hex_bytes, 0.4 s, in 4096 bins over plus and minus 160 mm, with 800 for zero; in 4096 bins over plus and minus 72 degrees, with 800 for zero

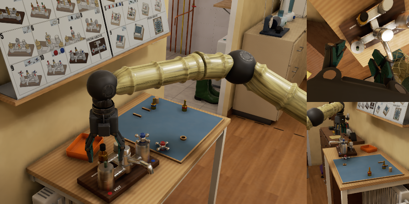R -128 631 859, 0 100 0, 99 0 12, 76. Base. Camera 781, 1 46 89, 100 -3 0

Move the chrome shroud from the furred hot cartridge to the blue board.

7FA7F9875800800800515800800800
